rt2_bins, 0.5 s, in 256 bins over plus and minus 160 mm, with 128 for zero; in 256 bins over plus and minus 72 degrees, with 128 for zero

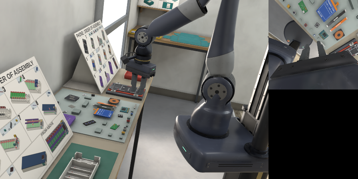R 319 -152 119, -1 -1 -100, 70 -71 0, 28. Base. Camera 589 927 584, -21 -90 -39, -98 17 14

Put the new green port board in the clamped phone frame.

0 182 189 92 128 128 147 189 128 128 128
